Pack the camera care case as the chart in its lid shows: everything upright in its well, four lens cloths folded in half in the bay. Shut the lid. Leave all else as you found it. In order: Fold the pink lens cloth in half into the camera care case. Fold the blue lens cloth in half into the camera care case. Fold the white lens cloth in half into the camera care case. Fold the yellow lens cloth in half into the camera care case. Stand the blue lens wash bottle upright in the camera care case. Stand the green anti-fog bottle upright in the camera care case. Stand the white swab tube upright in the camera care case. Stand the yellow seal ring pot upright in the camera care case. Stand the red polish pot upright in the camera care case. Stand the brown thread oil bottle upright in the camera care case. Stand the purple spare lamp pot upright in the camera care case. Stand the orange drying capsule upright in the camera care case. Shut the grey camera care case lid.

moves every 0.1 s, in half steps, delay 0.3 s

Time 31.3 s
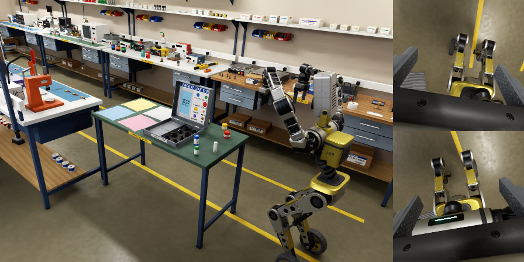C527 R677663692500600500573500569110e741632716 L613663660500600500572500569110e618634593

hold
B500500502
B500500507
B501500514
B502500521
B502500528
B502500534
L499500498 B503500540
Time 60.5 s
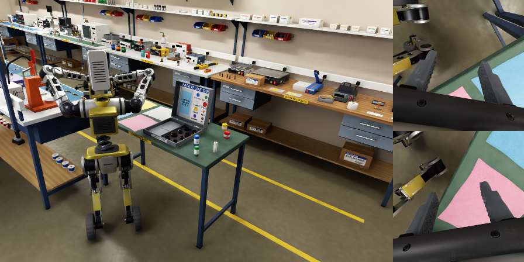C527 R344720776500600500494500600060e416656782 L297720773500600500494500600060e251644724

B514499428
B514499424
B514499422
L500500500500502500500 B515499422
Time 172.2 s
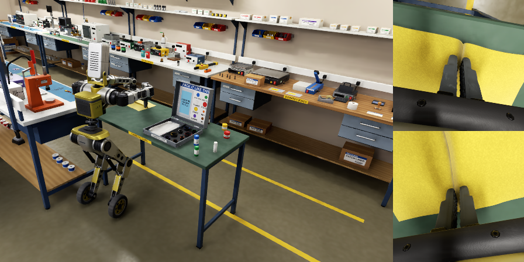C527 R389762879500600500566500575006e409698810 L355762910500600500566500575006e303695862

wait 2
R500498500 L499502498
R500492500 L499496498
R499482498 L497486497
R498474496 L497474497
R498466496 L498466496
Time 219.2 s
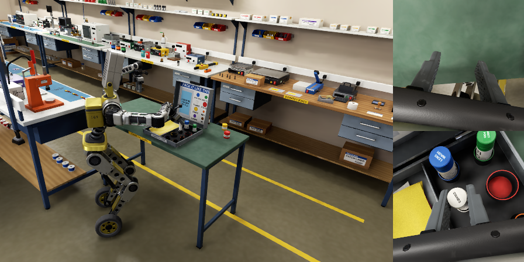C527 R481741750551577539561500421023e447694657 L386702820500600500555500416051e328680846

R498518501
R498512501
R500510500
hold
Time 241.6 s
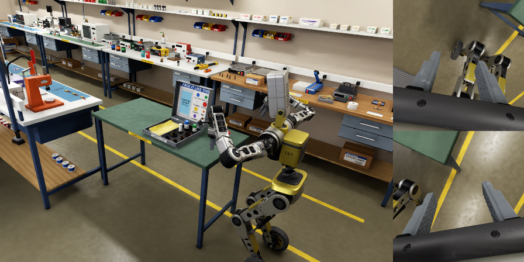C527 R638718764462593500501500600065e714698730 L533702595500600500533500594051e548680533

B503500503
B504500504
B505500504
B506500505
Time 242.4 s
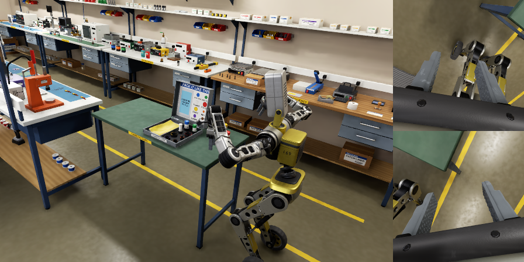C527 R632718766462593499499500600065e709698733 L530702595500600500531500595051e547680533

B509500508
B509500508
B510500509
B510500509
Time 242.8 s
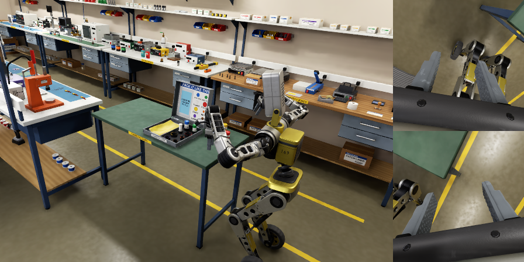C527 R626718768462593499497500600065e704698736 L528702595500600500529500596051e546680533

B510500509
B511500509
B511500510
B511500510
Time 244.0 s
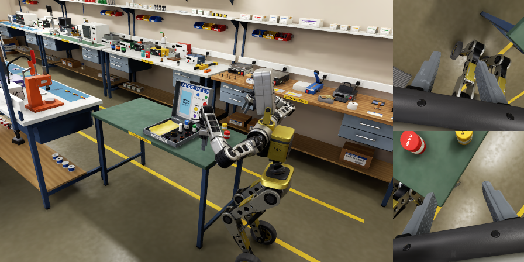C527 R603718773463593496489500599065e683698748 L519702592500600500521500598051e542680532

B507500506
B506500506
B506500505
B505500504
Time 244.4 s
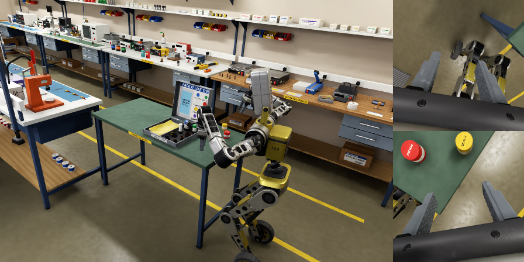C527 R596718775463593495487500599065e677698751 L517702592500600500519500598051e541680532

B504500503
B503500503
hold
B501500501
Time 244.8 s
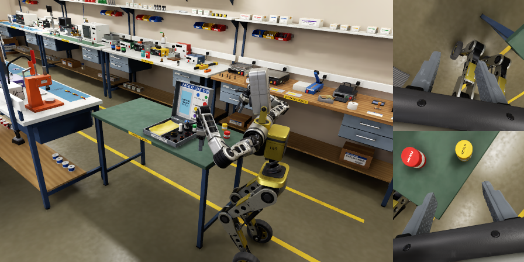C527 R592718775463593494485500599065e673698753 L516702591500600500518500598051e541680532

hold
hold
hold
hold
hold
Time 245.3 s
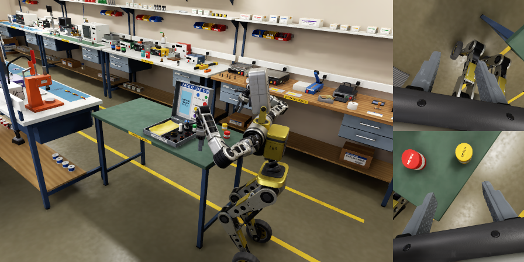C527 R591718775463593494485500599065e672698754 L515702591500600500517500598051e540680532

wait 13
R489516500500506504500
R477536502500512511500
R460560503499516518500
R449576503499522522500
R445584505499524522500
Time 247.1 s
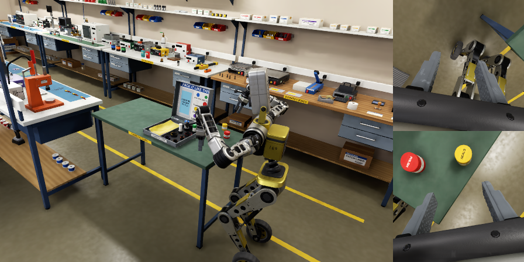C527 R589720775460592495488500599065e672698754 L515702591500600500517500598051e541680532

R447582504500520520497
R455570503499514513497
R466554502500508509500
R475544503
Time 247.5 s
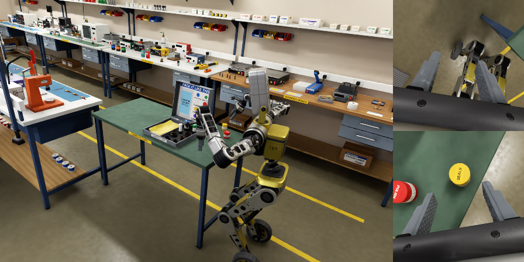C527 R578737776447585502503500600065e675698751 L515702591500600500517500598051e541680532

R478538501
R481532502
R484528503500500500497
R487520501
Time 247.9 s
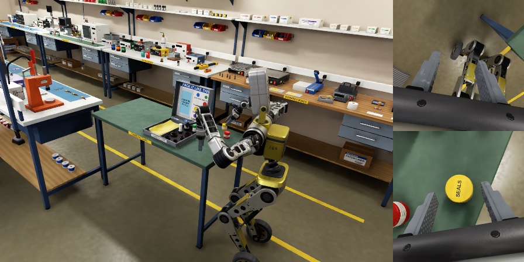C527 R571748777443582505508500600062e672697753 L515702591500600500517500598051e540680532

R492512501
hold
R500502500
R500500500500500500471
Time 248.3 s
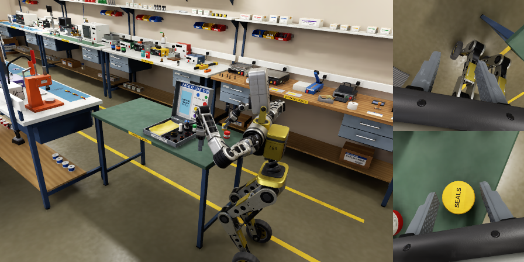C527 R568753777443582505508500600059e669697756 L515702591500600500517500598051e540680532

hold
hold
hold
hold
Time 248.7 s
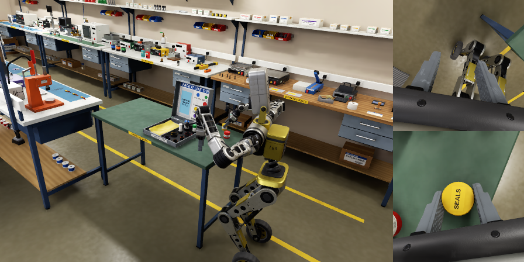C527 R568754777443582505508500600040e668697756 L515702591500600500517500598051e540680532

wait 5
R500490500
R500480500
R500470500
R497466497e501506497
R485468487500502500500e493506503
R471472469500506500500
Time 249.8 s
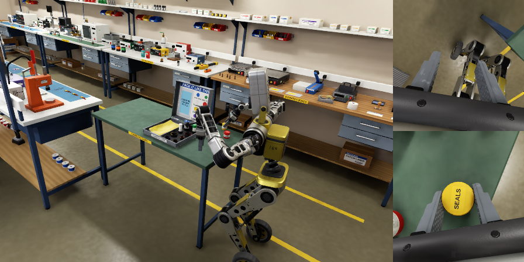C527 R568752777443582505508500600040e668697756 L515702591500600500517500598051e541680532

R452474447500510500500
R437476430500514500500
R432484423500514500500
R433490425500512500500
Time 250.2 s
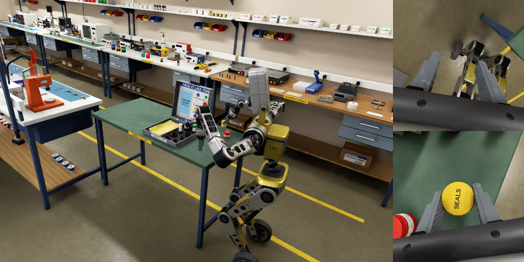C527 R565745774443582506510500599040e667697757 L515702591500600500517500598051e541680532

R435494424500512500500
R433494420498512501500
R433494416498512501500
R433496416500512500500e383478509
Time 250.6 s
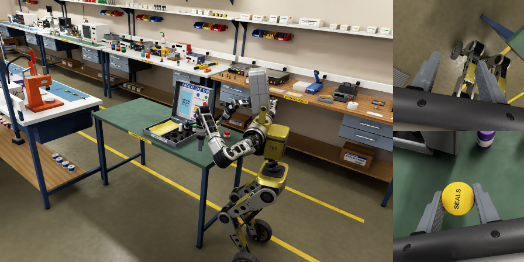C527 R551742758444582512520500598040e653694764 L515702591500600500517500598051e541680532

R432498419500512500500e378478498
R435496424500510500500e382480486
R438498431498510501500
R436498441499510503500
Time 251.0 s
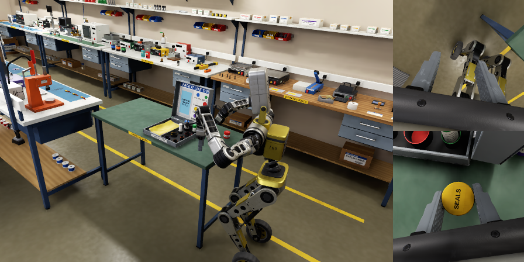C527 R536741740445582516529500596040e629691767 L515702591500600500517500598051e541680532

R424498453500510500500
R408498467500510500500
R397498481500510500500
R394498493501508502500e421496448
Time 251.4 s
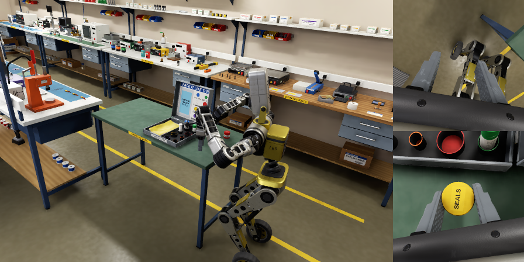C527 R524740727446582520535500594040e604688763 L515702591500600500517500598051e540680532

R397496505499506503500
R400496517
R400500532500502500500
R403502542
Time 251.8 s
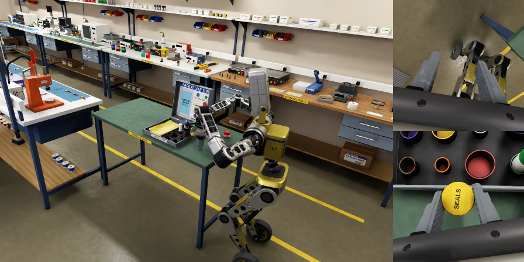C527 R503740721449582524543500590040e584687752 L515702591500600500517500598051e540680532

R414504543
R432504539
R456508529
R473508519
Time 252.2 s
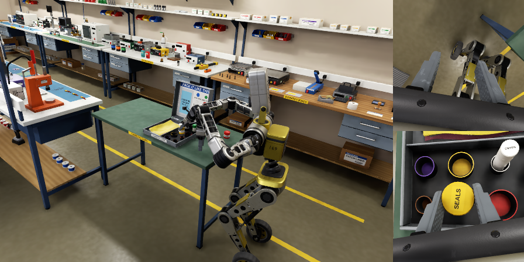C527 R479740726450583526545500589040e572690741 L515702591500600500517500598051e540680532

R482510515
R487510510
R492508506
R495506504
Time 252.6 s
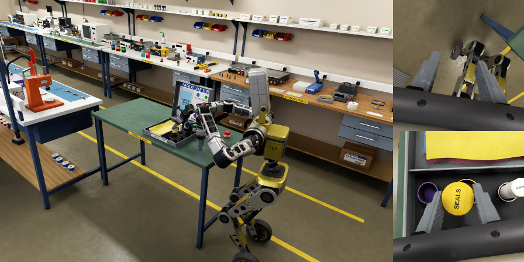C527 R468742732449582526545500589040e566693733 L515702591500600500517500598051e540680532

hold
R498502501
hold
R500500500
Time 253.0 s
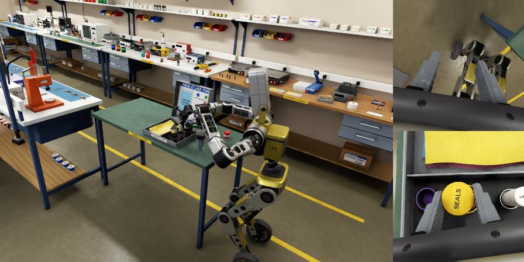C527 R466744733449582526545500589040e565695731 L515702591500600500517500598051e540680532

hold
R503502503
R504504505
R505506506e504496509
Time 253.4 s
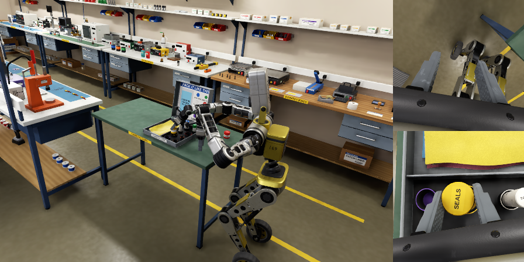C527 R466744733449582526545500589040e565695731 L515702591500600500517500598051e540680532

R506508504e506496508
R503512503
R501520502
R500526500
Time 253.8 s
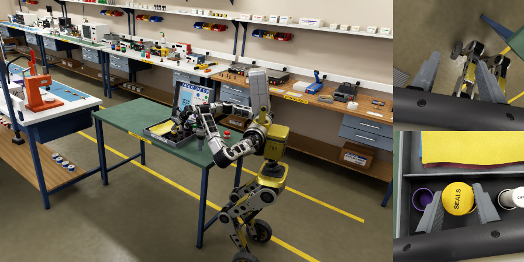C527 R466745734449582526545500589040e566695732 L515702591500600500517500598051e541680532

R499526498
R502524499
R502516499
R502508499
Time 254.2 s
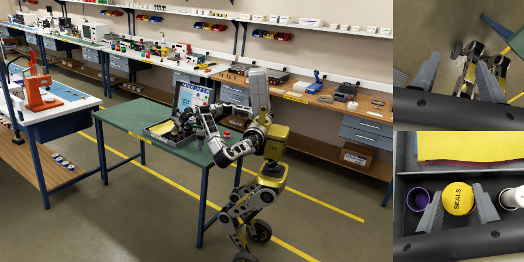C527 R467748735449582526545500589040e566696732 L515702591500600500517500598051e541680532

hold
hold
R501500497500500500513
hold
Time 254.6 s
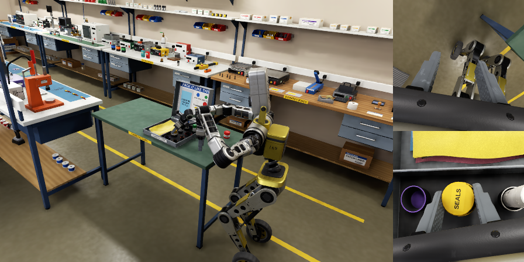C527 R467752735449582526545500589040e566698732 L515702591500600500517500598051e541680532

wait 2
R501498502
R504488498
R509474496
R516460493
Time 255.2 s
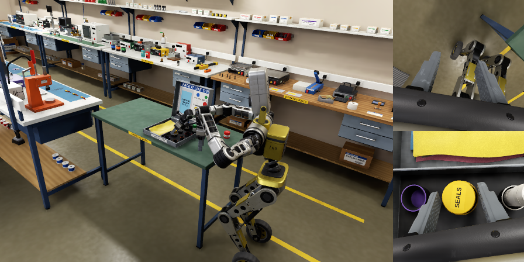C527 R467752734449582526545500589053e566698732 L515702591500600500517500598051e541680532

R524454489
R528458485e520468526
R533470485499498498503
R546480486498492496500
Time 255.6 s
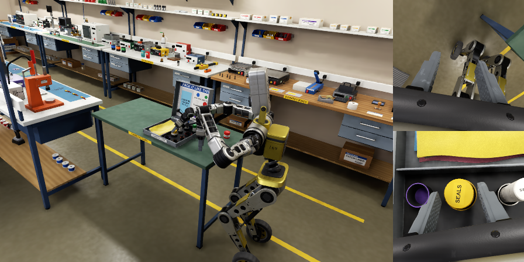C527 R469747734449582526545500589053e567696735 L515702591500600500517500598051e541680532

R559484484498486495503
R575486486496480491500
R587490485497474488504e559484552
R595492486497468488500e568484553
